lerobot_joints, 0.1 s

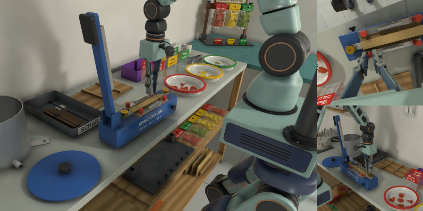R joints 1 24 1 122 -1 34 4, 433 4 885, 0 0 -100, 4 100 0, 14. Torso joints 343. Base. Camera -65 735 1307, 47 -74 -49, -82 -57 7
{"j1.pos": 0.7, "j2.pos": 23.7, "j3.pos": 1.5, "j4.pos": 121.8, "j5.pos": -1.1, "j6.pos": 34.4, "j7.pos": 4.0, "grip.pos": 10, "t1.pos": 343.3, "forward.pos": 0.0, "left.pos": 0.0, "turn_left.pos": 0.0}

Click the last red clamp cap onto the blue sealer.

{"j1.pos": 0.7, "j2.pos": 23.7, "j3.pos": 1.5, "j4.pos": 121.6, "j5.pos": -1.1, "j6.pos": 34.6, "j7.pos": 4.1, "grip.pos": 21, "t1.pos": 343.7, "forward.pos": -0.2, "left.pos": -0.1, "turn_left.pos": 0.0}
